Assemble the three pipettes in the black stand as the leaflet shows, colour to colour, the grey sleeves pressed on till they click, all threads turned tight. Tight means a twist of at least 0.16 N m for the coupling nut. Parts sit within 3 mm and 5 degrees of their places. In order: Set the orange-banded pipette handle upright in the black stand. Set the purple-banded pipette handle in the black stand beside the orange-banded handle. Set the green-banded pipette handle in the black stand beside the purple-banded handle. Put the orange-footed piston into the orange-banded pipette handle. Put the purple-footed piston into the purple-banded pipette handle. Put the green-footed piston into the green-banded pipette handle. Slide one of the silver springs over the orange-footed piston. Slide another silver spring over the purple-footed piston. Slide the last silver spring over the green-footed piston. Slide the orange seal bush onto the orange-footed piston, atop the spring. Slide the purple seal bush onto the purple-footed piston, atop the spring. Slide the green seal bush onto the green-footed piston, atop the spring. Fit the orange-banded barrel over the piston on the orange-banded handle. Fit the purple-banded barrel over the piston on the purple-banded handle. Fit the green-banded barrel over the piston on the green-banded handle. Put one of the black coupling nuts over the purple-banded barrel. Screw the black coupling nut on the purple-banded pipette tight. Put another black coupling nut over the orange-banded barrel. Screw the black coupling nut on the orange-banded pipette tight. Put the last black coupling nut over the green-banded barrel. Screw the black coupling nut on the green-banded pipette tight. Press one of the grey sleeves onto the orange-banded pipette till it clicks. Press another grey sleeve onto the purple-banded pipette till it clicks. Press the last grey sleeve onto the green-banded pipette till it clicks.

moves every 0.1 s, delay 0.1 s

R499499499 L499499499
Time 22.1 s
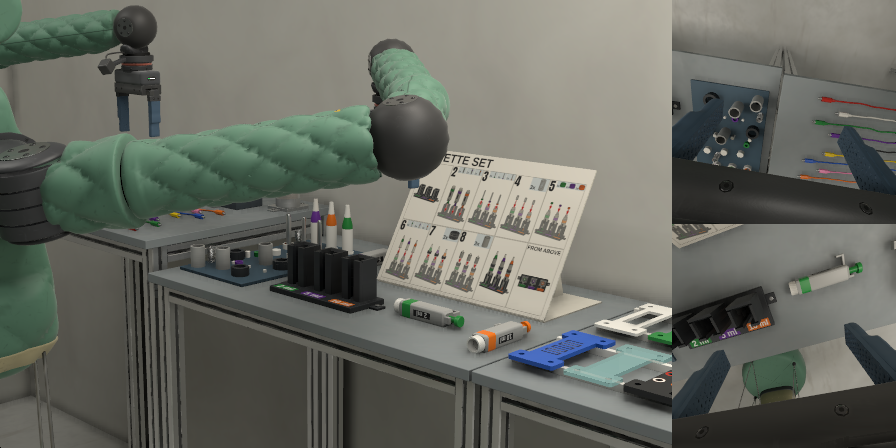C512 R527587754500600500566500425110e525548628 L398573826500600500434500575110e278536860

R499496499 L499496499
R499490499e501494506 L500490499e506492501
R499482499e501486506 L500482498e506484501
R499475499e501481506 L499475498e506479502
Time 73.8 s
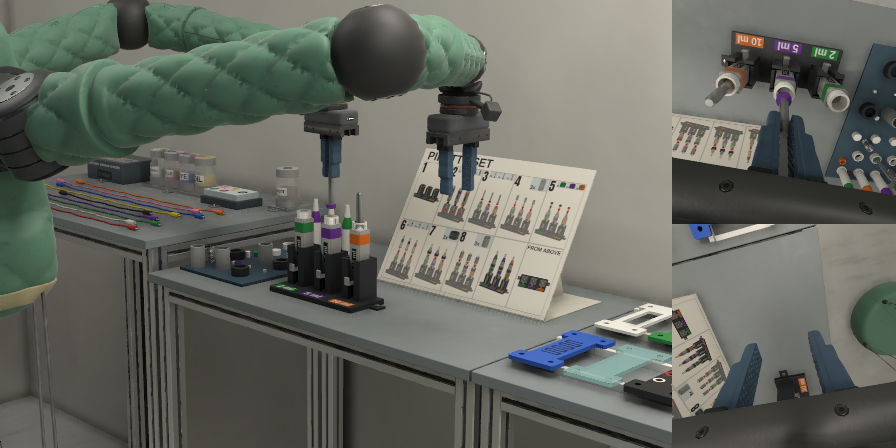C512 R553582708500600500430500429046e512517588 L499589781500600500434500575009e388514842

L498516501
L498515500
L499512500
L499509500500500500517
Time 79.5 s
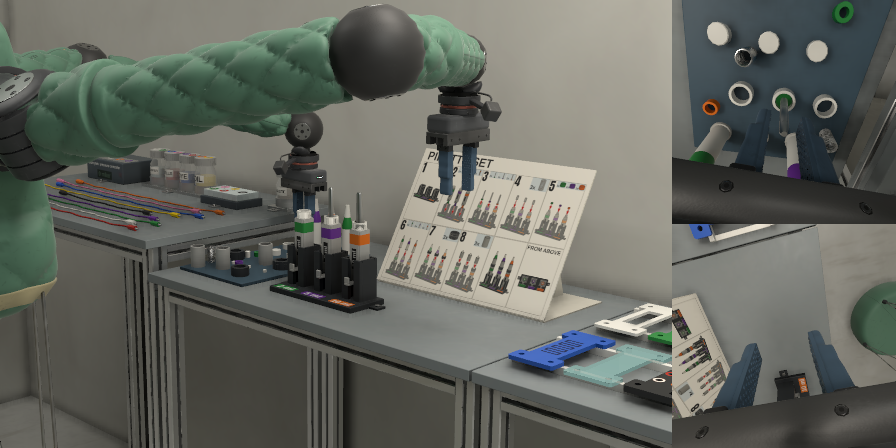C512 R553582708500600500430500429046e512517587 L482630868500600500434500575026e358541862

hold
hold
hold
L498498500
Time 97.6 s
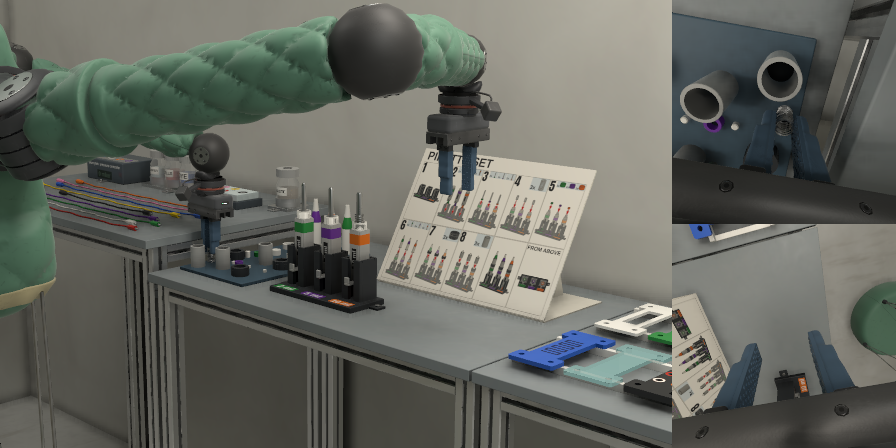C512 R553582708500600500430500429046e512517588 L432641844500600500434500575016e315541870

L498488500
L499475500
L500461499e501486499
L503449496e502481499
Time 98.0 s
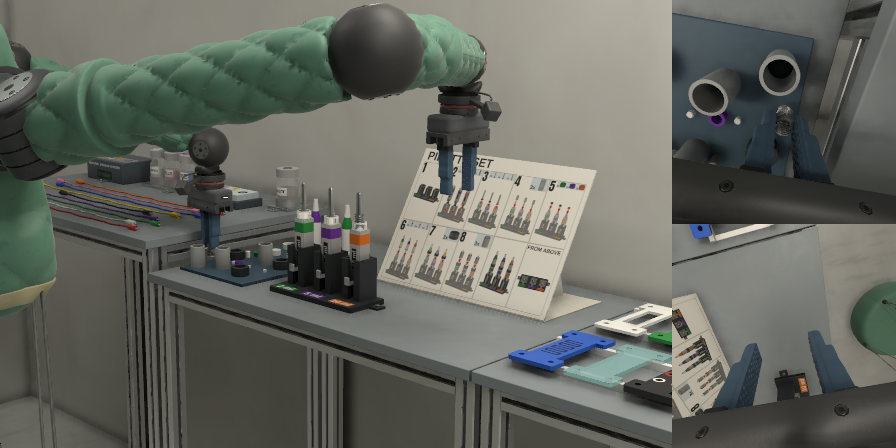C512 R553582709500600500430500429046e512517587 L432634844500600500434500575016e313537869

L507445491e509480498
L513446486e517478497
L519451480e526479496
L526455474e533482496
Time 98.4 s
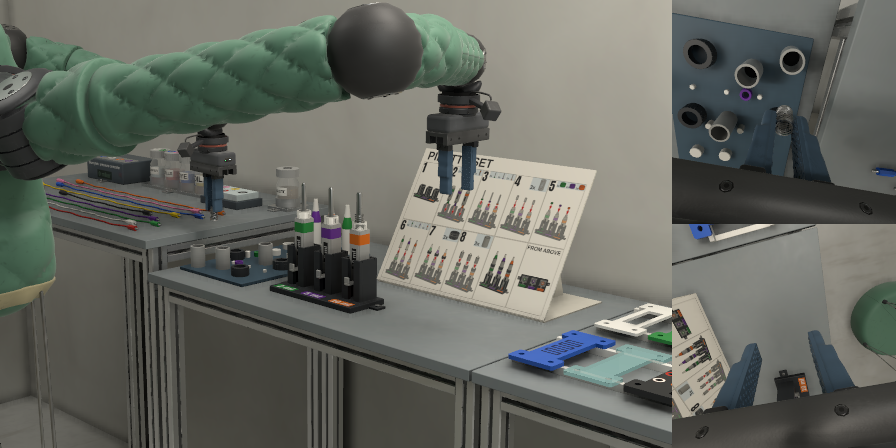C512 R552582708500600500430500429046e512517587 L436612840500600501434500575016e317528868

L531462469e543484494
L535470465e549486492
L536477463e551488490
L538480462e553490488
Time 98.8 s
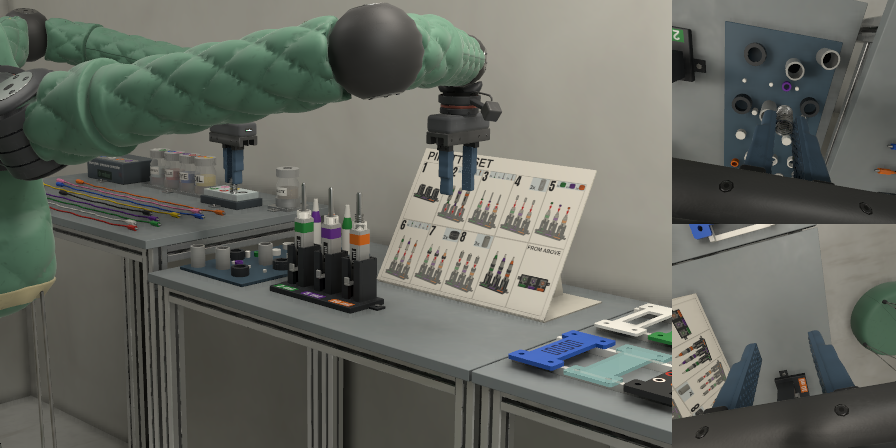C512 R553582708500600500430500429046e512517588 L448598829500600501434499575016e329522866

L538482462e553492486
L538483461e554493484
L538483461e553494482
L538482462e552495480
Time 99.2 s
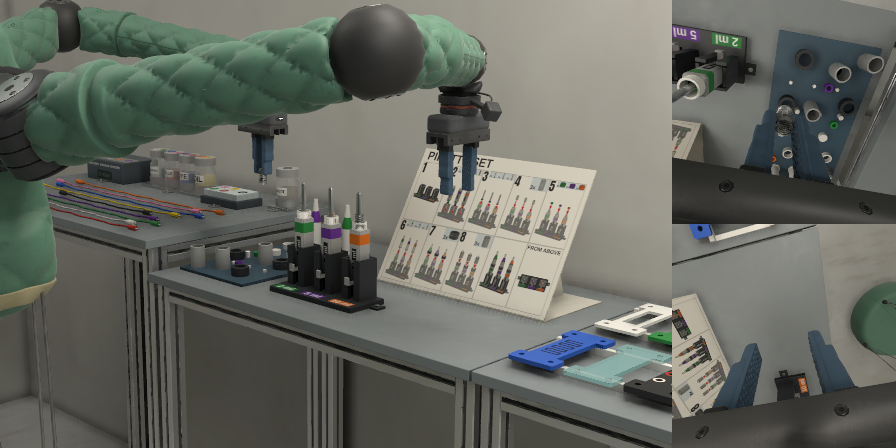C512 R553582708500600500430500429046e512517588 L467590811499600501434499575016e355515859

L538483461e552495477
L538483462e551495475
L538482462e551496473
L538485462e549498472
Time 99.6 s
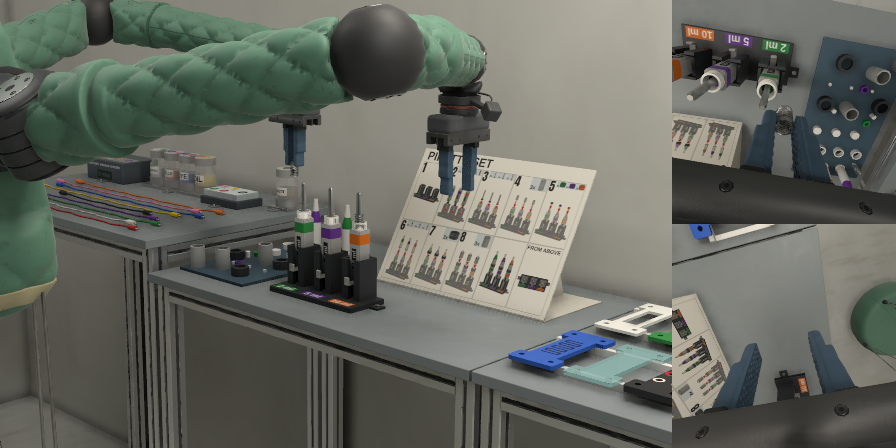C512 R553582708500600500430500429046e512517588 L482584797499600500434499575016e369512852

L535491465e547501471
L526500474e537506477
L513508486
L502510496
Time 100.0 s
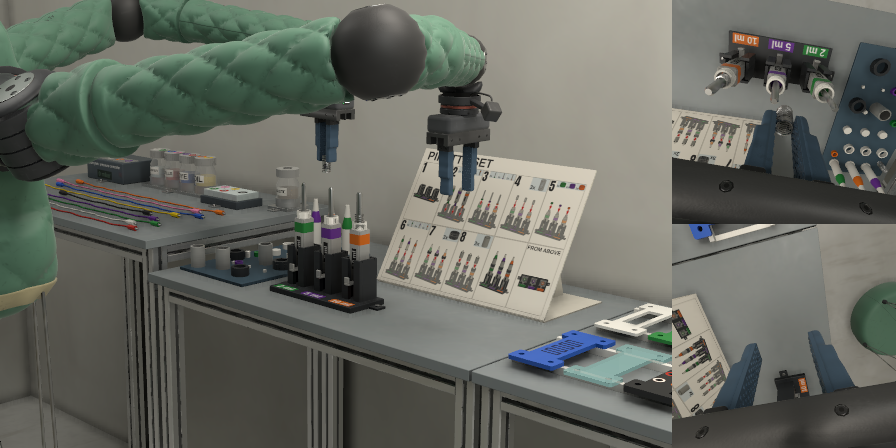C512 R553582708500600500430500429046e512517588 L498582782499600501434499575016e387511842

L498505500
hold
hold
hold
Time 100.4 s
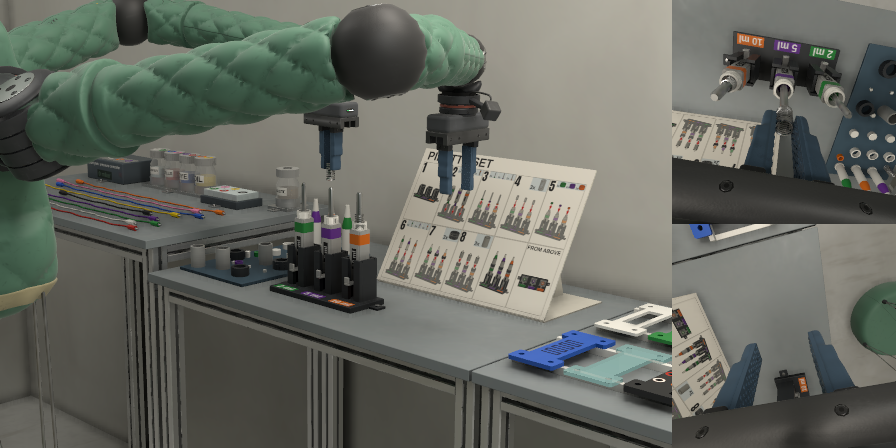C512 R552582709500600500430500429046e512517588 L498584781500600500434500575016e388512842

hold
L499504501
L499511502
L498517502
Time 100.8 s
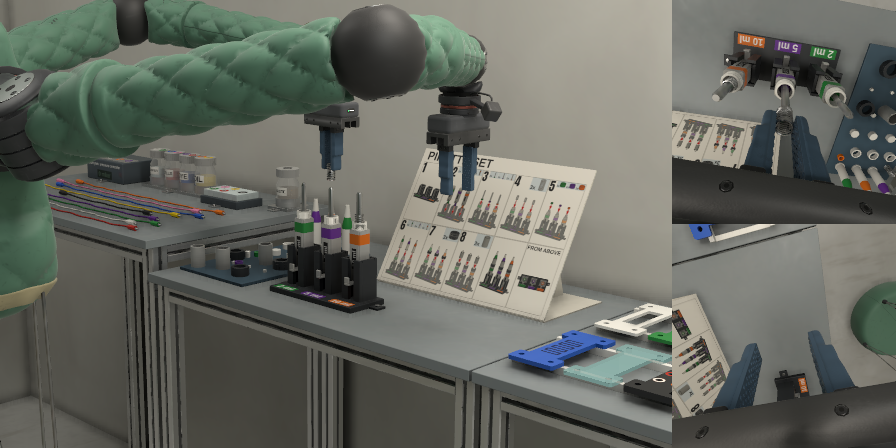C512 R553582708500600500430500429046e512517588 L499586781500600500434499575016e388514842

L498522501
L498527500e509517498
L499530500e510517497
L499526500
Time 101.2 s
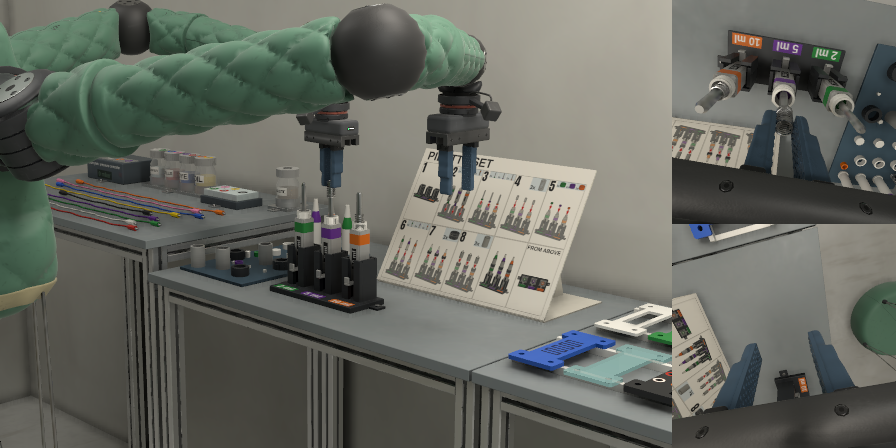C512 R553582709500600500430500429046e512517588 L499596782500600500434499575016e389519842

L498521499
L498515500
L498511501500500499513
L498506500
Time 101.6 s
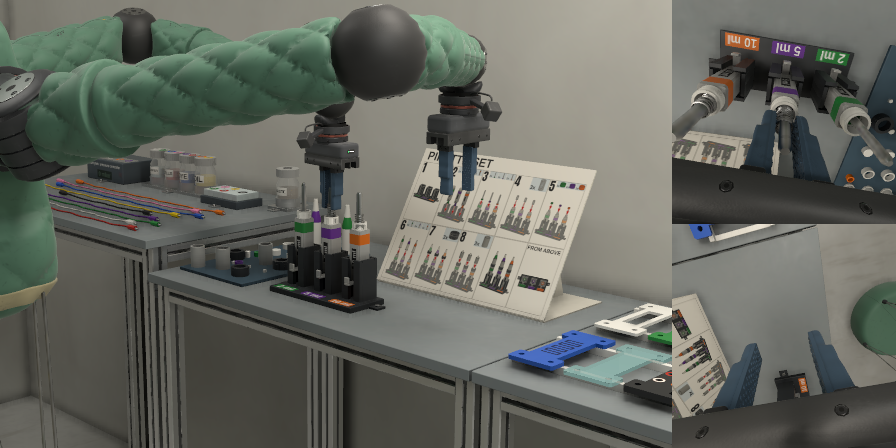C512 R553582708500600500430500429046e512517588 L499604782500600500434499575016e390522843

hold
hold
hold
hold
hold
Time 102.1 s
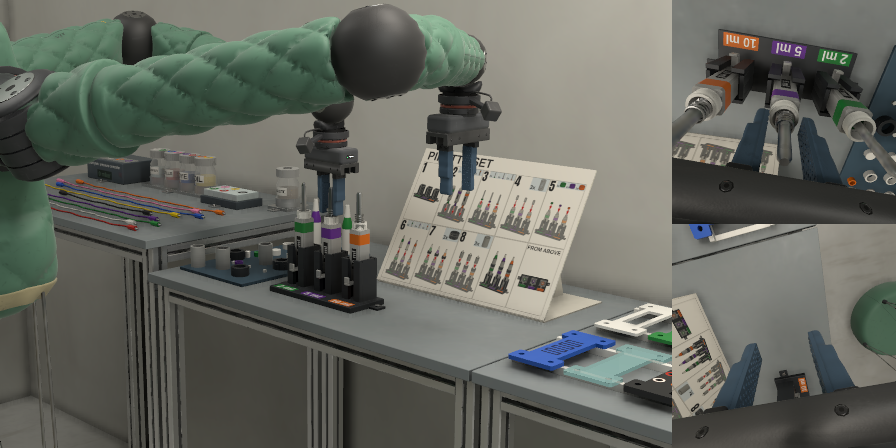C512 R553582708500600500430500429046e512517588 L499606782500600500434500575029e390523843

hold
L498498501
hold
L498498500
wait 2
L498492500
L498483500
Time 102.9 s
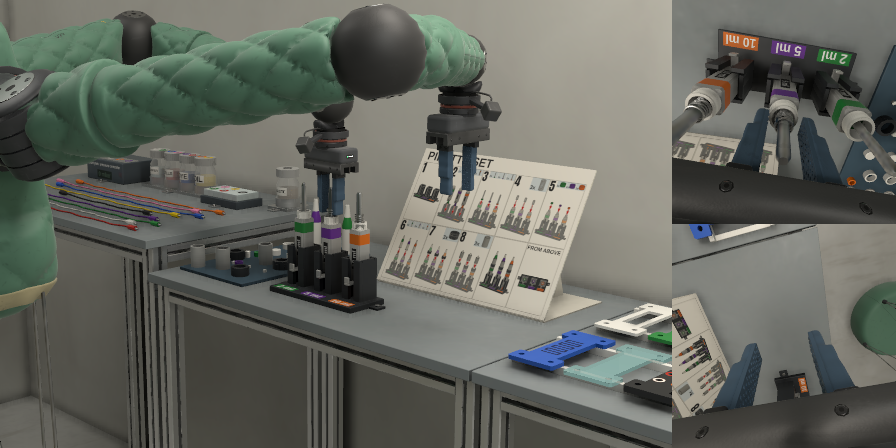C512 R553582708500600500430500429046e512517588 L499606782500600500434500575029e390523843

L499468500e503488495
L498457501e501482495
L497450507e497481497
L495451516501501499500e492484501
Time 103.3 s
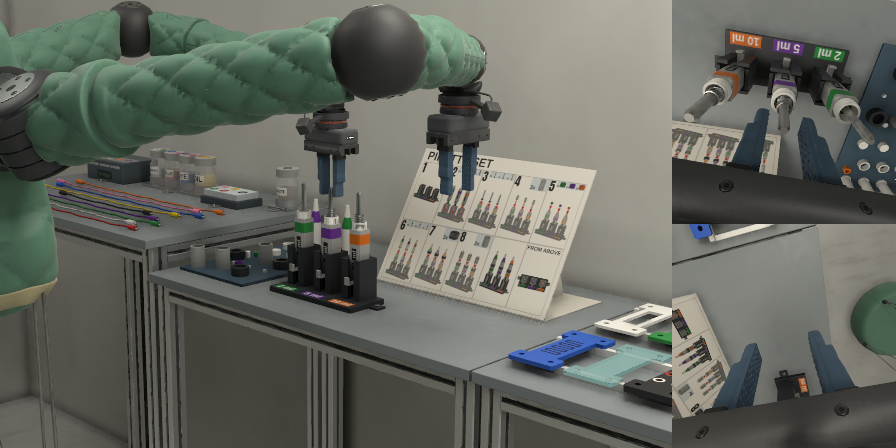C512 R553582708500600500430500429046e512517588 L498592782500600500434500575029e387515843

L493465532501502499500e486491507
L491481546502503498500e481499512
L489499554502503497500e478508516
L489508554502503497500e479513516
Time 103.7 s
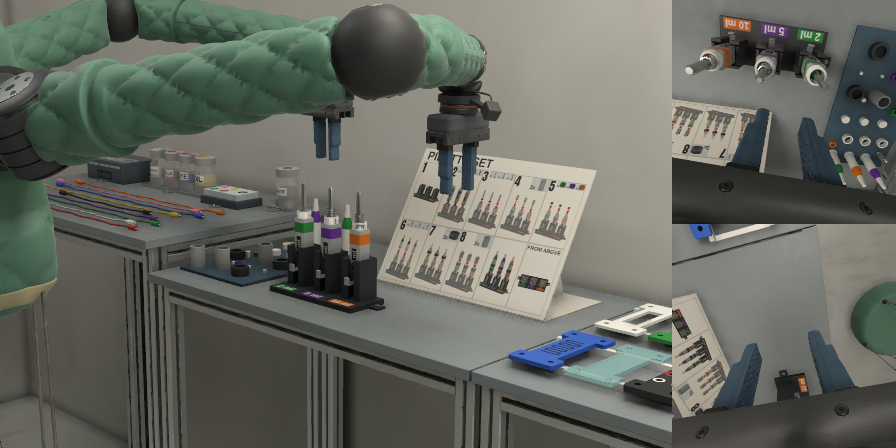C512 R553582708500600501430500429046e513517588 L496580794502600502436500577029e380511846

L489512553502503497500e481515515
L489513553503503497500e481515514
L489513553503503497500e481515513
L488512553502503497500e482516512
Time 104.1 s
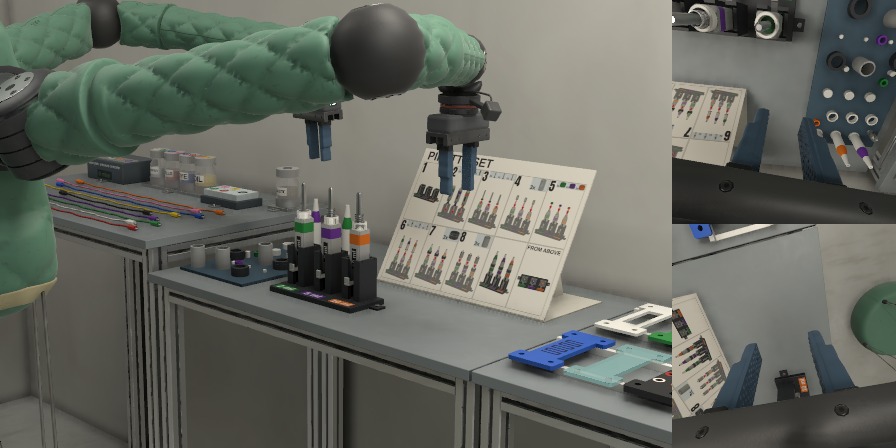C512 R553582708500600500430500429046e512517587 L492586819507600505440500580029e365516855

L489512552502503497500e483517511
L489513554502503497500e484516510
L489513554502503497500
L489512553502503497500
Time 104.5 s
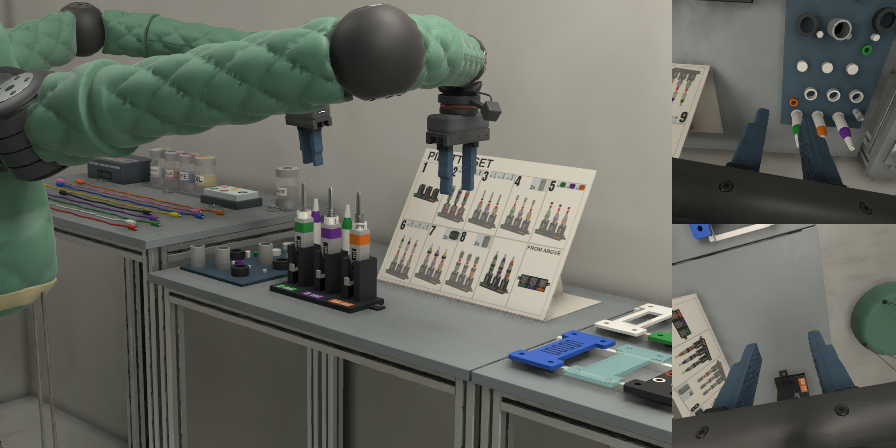C512 R553582708500600500430500429046e512517587 L487592842511599507444500583029e355521860

L489512552503503497500e488517507
L489512551503503497500e491513505
L489512552502502497500e491515505
L490513551502503497500e492519505
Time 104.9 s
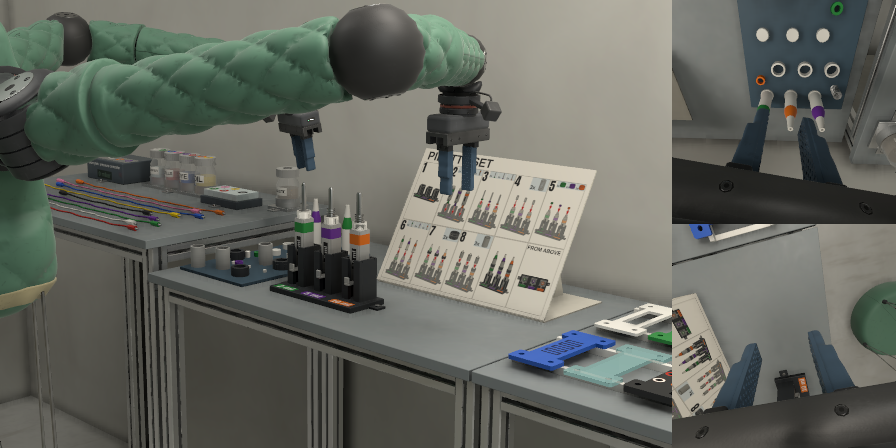C512 R553582709500600500430500429046e512517587 L483597861515598510447500585029e349525863

L489520551502503497500e496519504
L490528545502502497500
L492538535501501497500
L494546523501501498500
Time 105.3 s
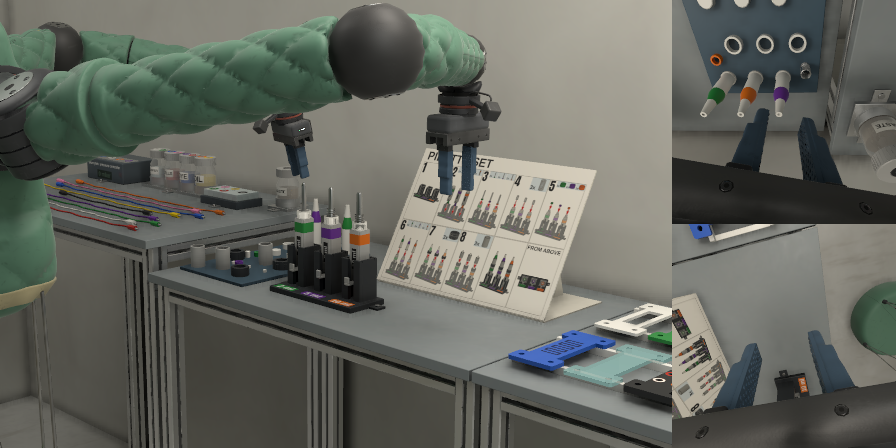C512 R553582708500600500430500429046e512517587 L479607883520597511450500587029e342534866

L497549512501501499500e514529499
L499544504e516522497
L499533500
L498520499
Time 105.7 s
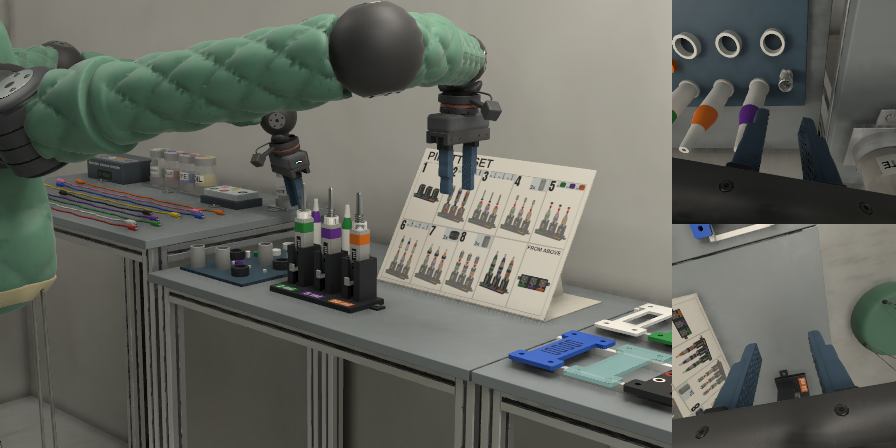C512 R553582709500600500430500429046e512517587 L478628888521597512451500587029e344542866

L498508500
hold
hold
hold
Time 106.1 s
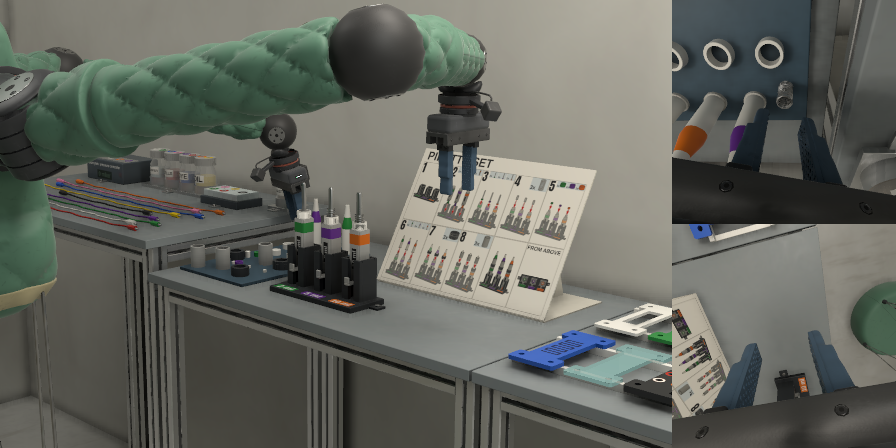C512 R552582708500600500430500429046e512517587 L478631888521597512451500587029e344544866

L499502499
L499508499
L498514499
L498518499
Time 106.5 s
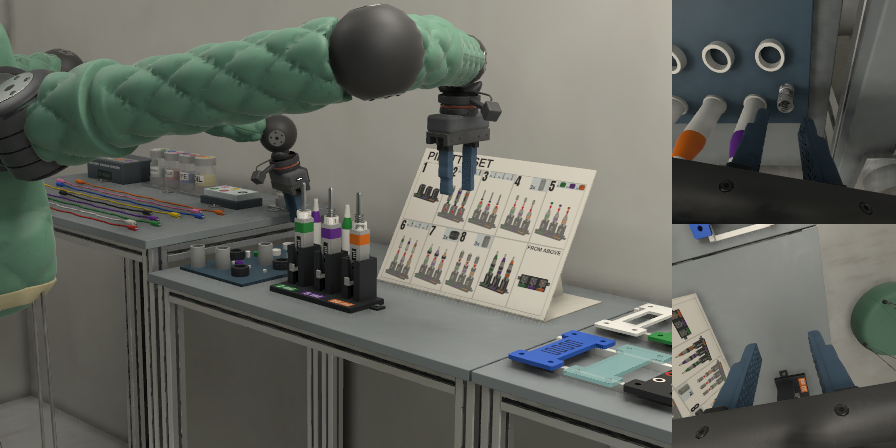C512 R553582708500600500430500429046e512517587 L478635888521597512451500587029e345545866

L498516499
L498511500
L498504500
hold
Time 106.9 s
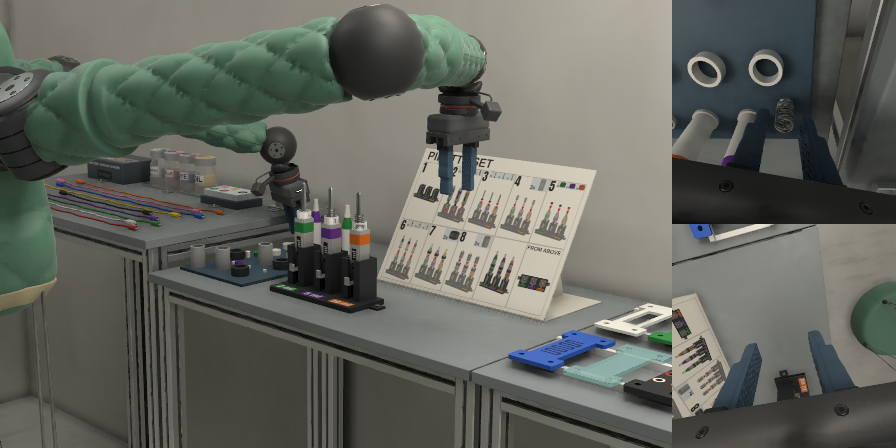C512 R553582709500600500430500429046e512517587 L478640888521597512451500587029e345548866

L499499500
L499499500500500500471
hold
hold
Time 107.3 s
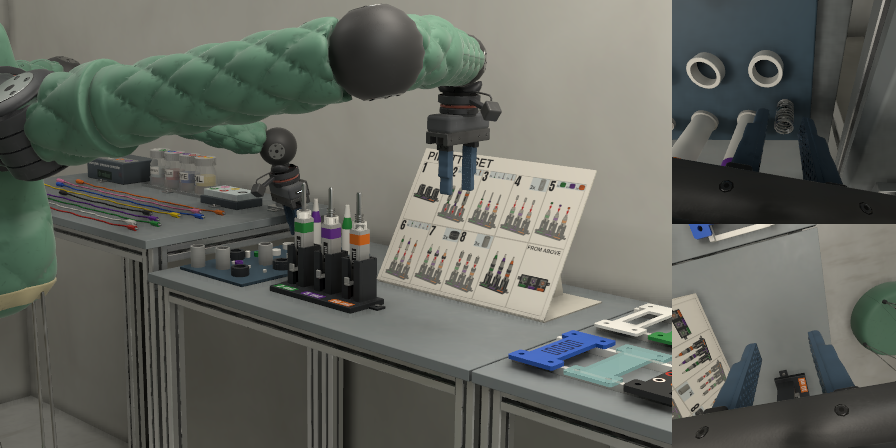C512 R553582708500600500430500429046e512517587 L478640888521597512451500587029e345549866

hold
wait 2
L498495500
L498489499e509499498
L499477497e508492499
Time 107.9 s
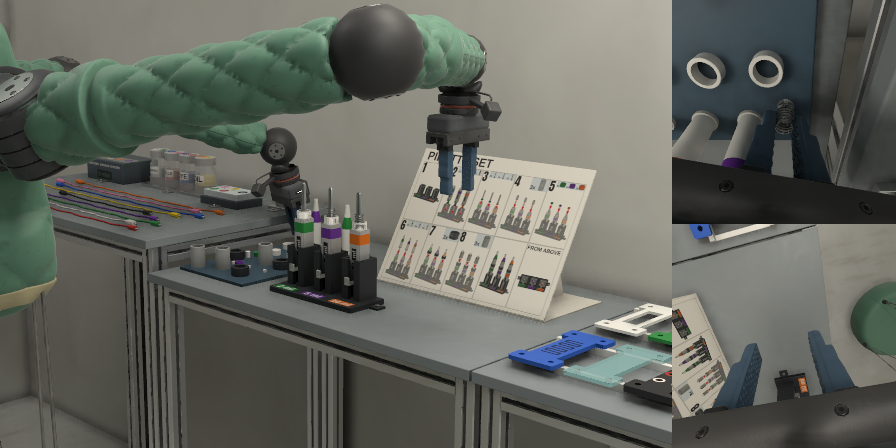C512 R553582708500600500430500429046e512517587 L478640888521597512451500587016e345548866

L499464492e505488499
Re504499509 L500456484e504483500
L500455473e505481498
L501460464e508483497
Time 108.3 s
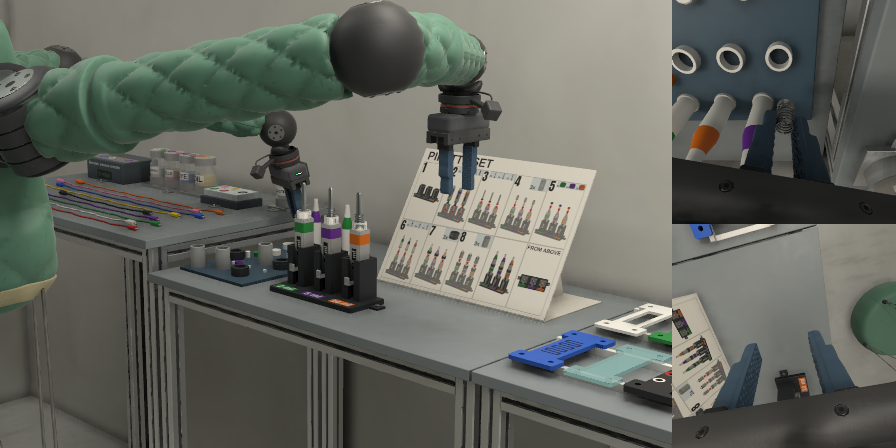C512 R553582709500600501430500429046e512516587 L479627884521597512451500587016e343541866

L502465458
L502472453
L502474451
L502474451e514488495
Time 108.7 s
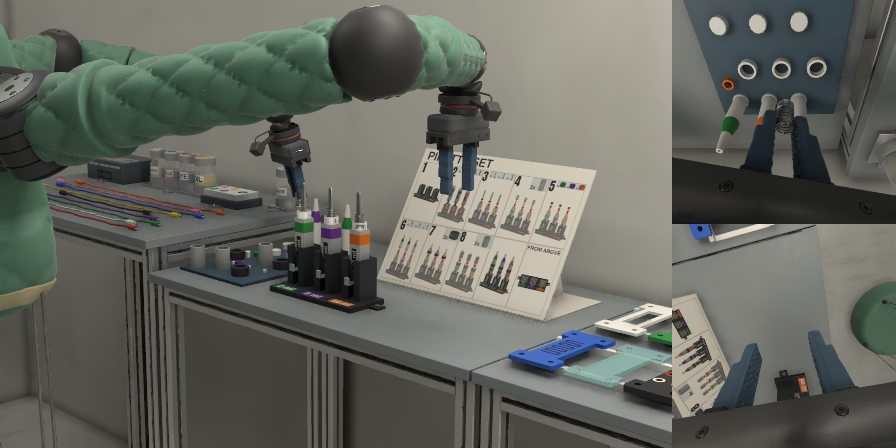C512 R553582708500600500430500429046e512517587 L480612864521597512451499587016e344532865

L501474451e516486494
L501475451e519487493
L502475451e519489493
L502475451e521489492
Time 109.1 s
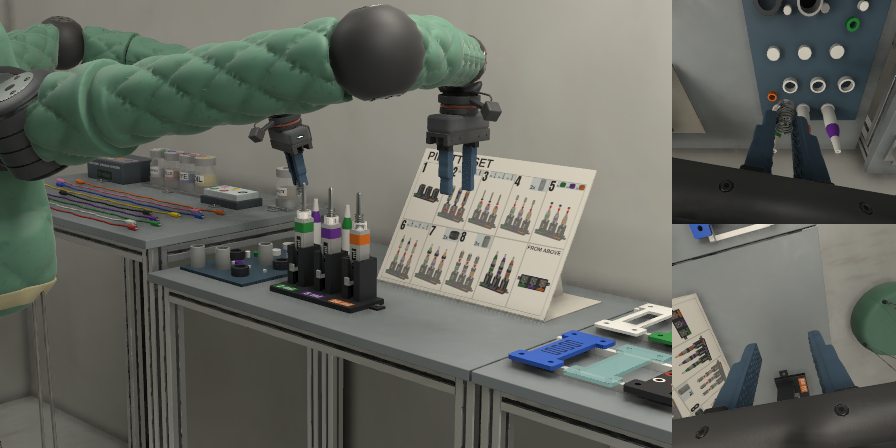C512 R553582708500600500430500429046e512517587 L481602846521597512451500587016e347526864

L501475451e521488491
L501475450e523488490
L502475451e524487489
L502474451
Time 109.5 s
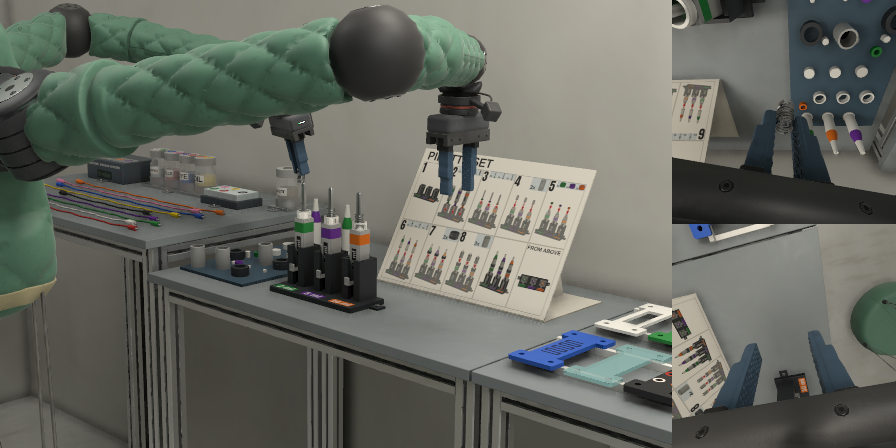C512 R553582708500600500430500429046e512517587 L483592825521597512451499587016e353519861

L501474450
L501479453
L501484455e527491486
L501495465e524495488
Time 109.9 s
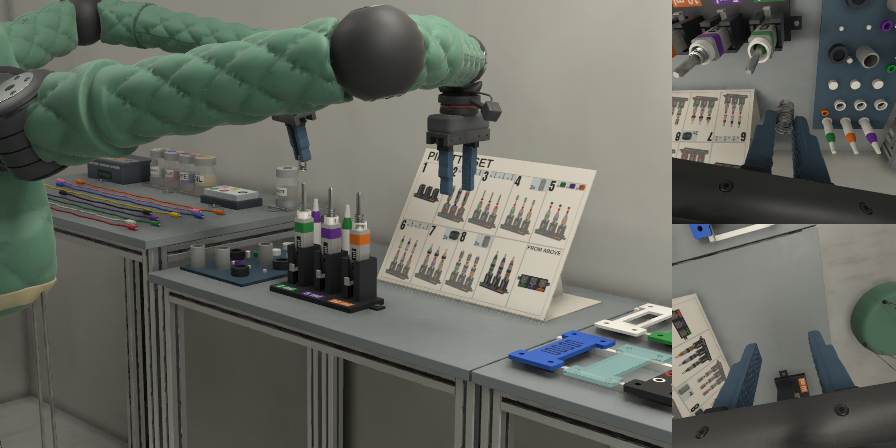C512 R553582708500600500430500429046e512517588 L485582802521597512451500587016e363511855

L500505482
L498509495
L498505500
hold
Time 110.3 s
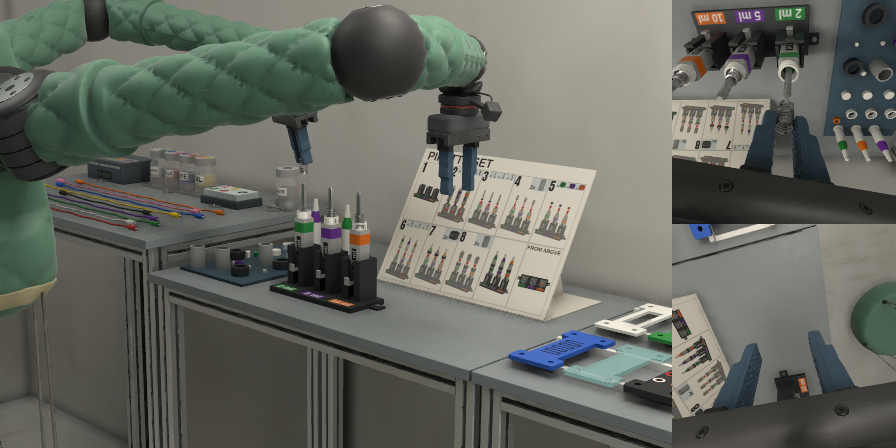C512 R553582708500600500430500429046e513517588 L485584795521597512451500587016e366511854

hold
hold
hold
L499504501
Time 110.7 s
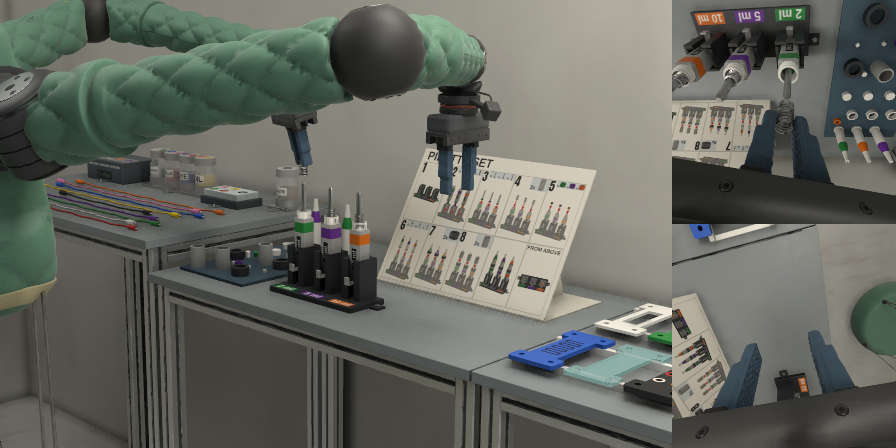C512 R553582708500600500430500429046e512517588 L485584795521597512451500587016e366511854

L498511502
L498518501
L498522500
L498527500e511518499
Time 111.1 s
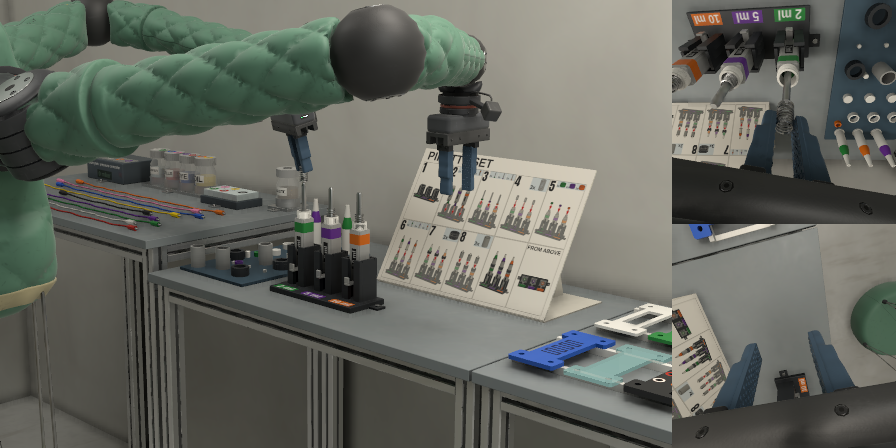C512 R553582708500600500430500429046e513517588 L485588795521597512451500587016e367514854

L499530500e509517500
L499527500
L498521500
L498514500
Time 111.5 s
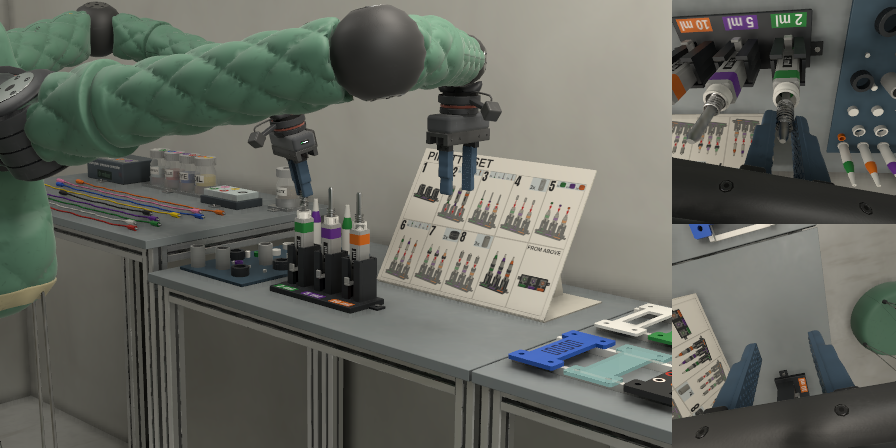C512 R553582708500600500430500429046e512517588 L486601796521597512451500587016e369520855

L498511500500500500513
L498506500
hold
hold
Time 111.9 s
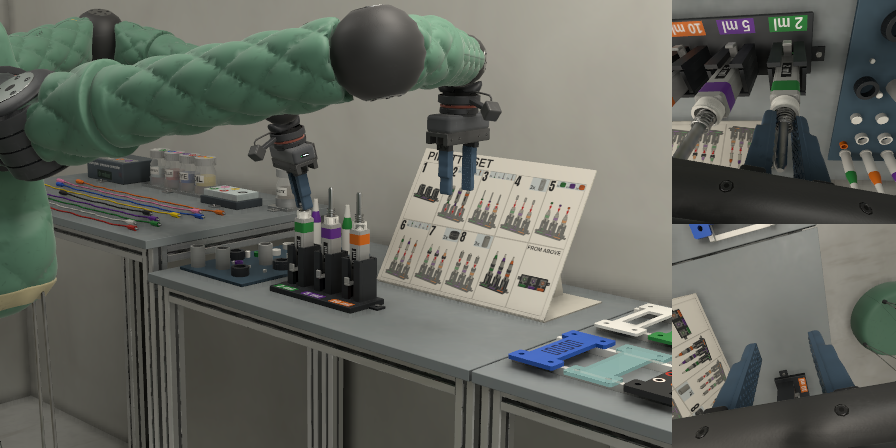C512 R553582708500600500430500429046e512517588 L485606796521597512451500587016e369523855

hold
hold
hold
hold
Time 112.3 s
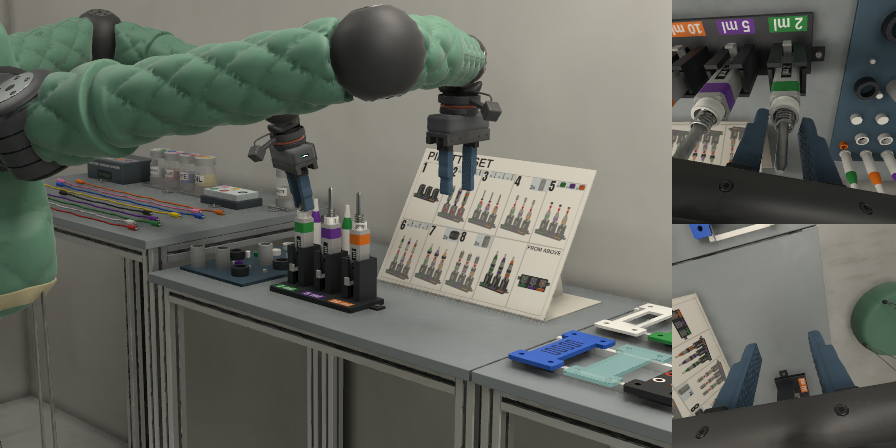C512 R553582708500600500430500429046e512517588 L485606796521597512451500587029e369523855

hold
hold
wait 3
L499492500
L499483500
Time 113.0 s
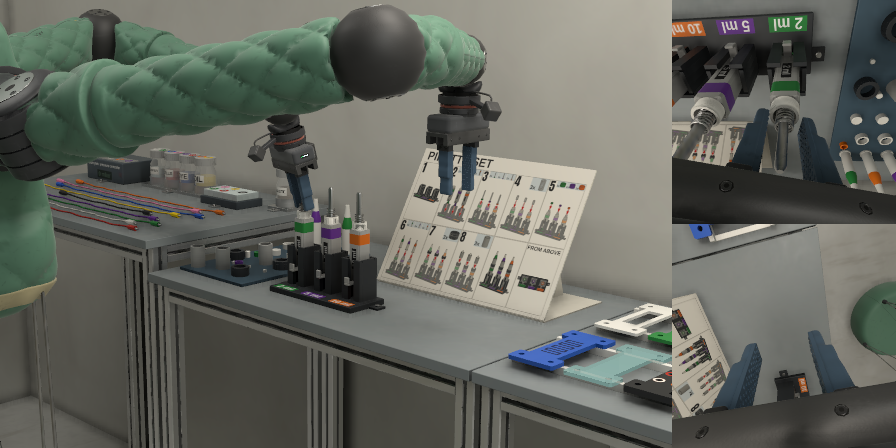C512 R553582708500600500430500429046e512517588 L485606796521597512451500587029e369523855

L498470500e501487497
L499459501e500482496
L501452507500500499500e497482497
L503456516501500498500e494487499
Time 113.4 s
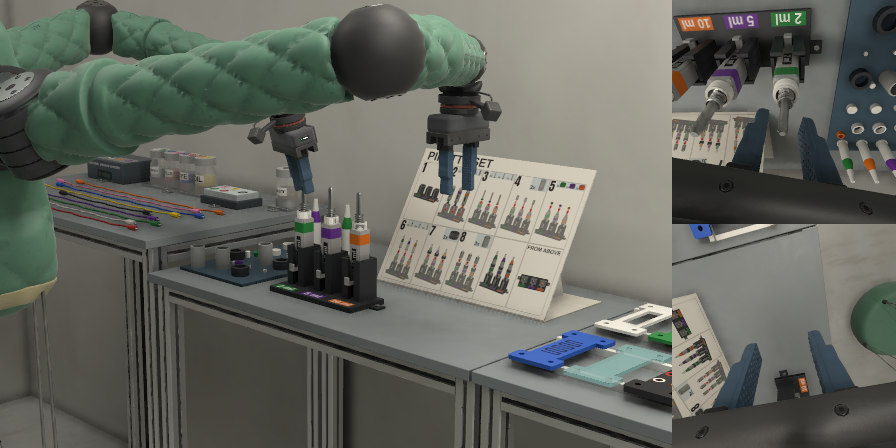C512 R553582708500600500430500429046e512517588 L486592796521597512451500587029e367514854

L507480530501500497500e493499503
L510508541501500497500
L511526544502500497500
L511532543502500497500
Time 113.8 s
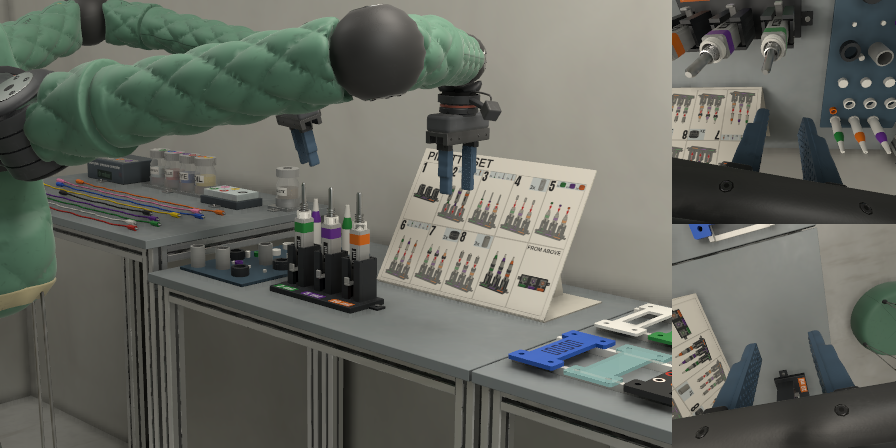C512 R552582708500600501430500429046e513517588 L489586807524596513451500587029e363514856

L510533541502500496500e500524505
L509533539502500496500e501523504
L510532540502500496500e504526503
L510534541502500497500e506527502
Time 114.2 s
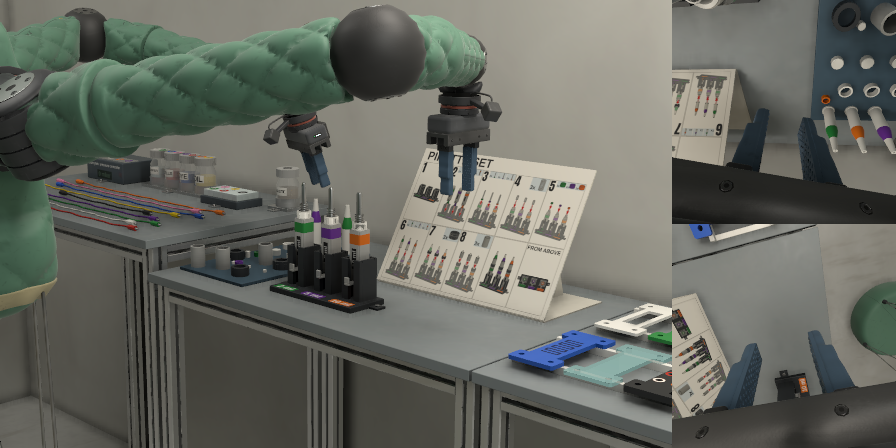C512 R553582709500600500430500429046e512517587 L494601825529595516451500587029e360523859

L510534542502500497500e507527501
L510533541502500496500e506528501
L510533541502500496500e507528500
L509534540502500496500e508527499
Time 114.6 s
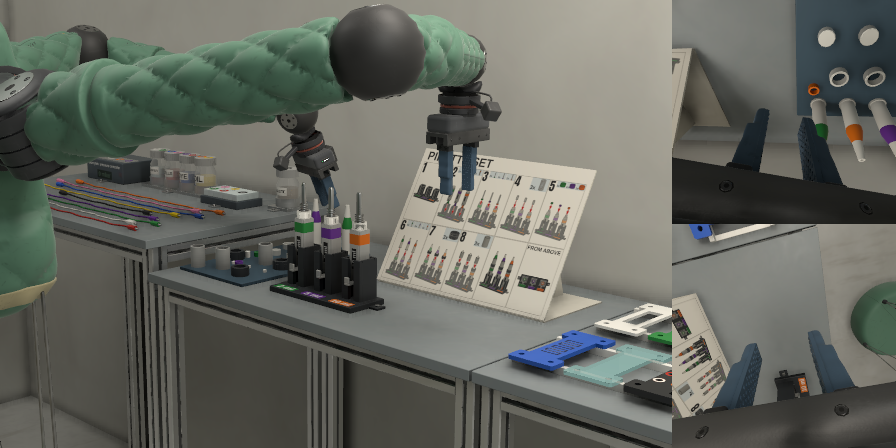C512 R553582708500600500430500429046e512517588 L498615842533593518452500588029e360533860

L508533533502500497500e511525497
L506532526502500497500
L504526516
L500518507
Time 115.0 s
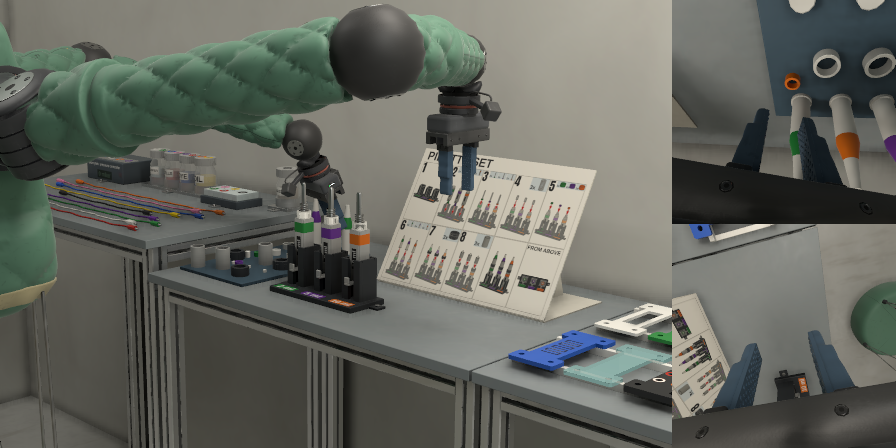C512 R553582708500600500430500429046e512517587 L502630857536591520452500588029e361542861

L499507501
hold
hold
hold
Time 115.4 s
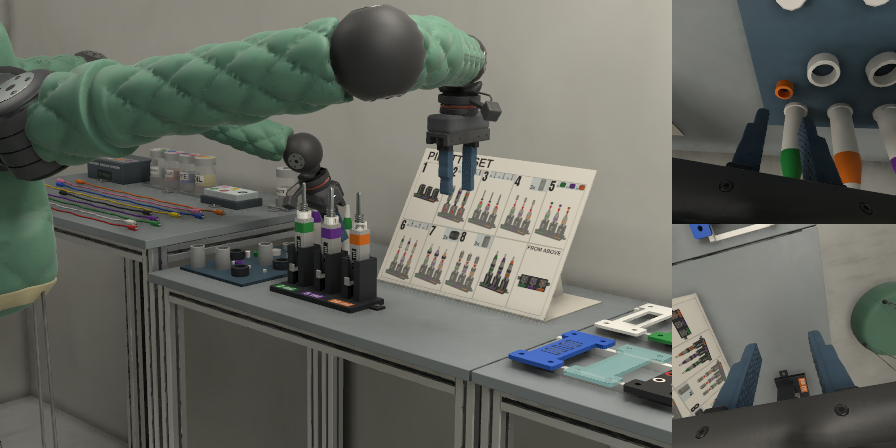C512 R553582708500600500430500429046e512517587 L503635858537591521452500588029e362545861

hold
L499503498
L499507497
L498514497
L498517498e512513495
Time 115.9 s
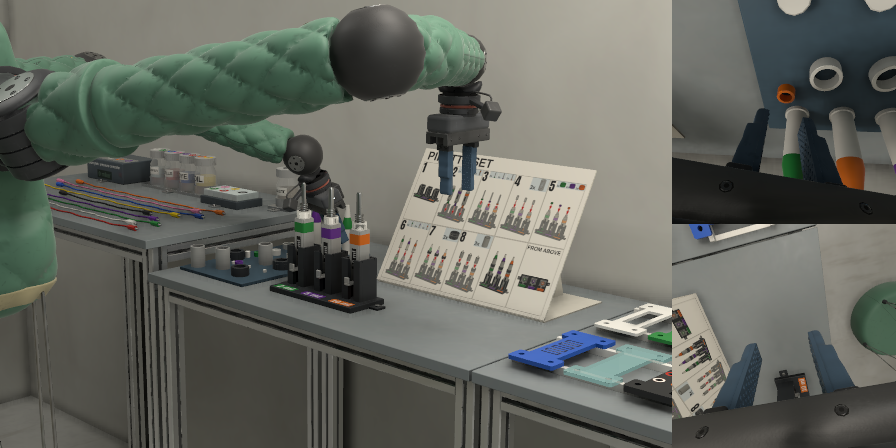C512 R553582708500600500430500429046e512517587 L503638858537591521452500588029e362547860

L498516499e511510495
L499510500e512510495
L499505500
hold
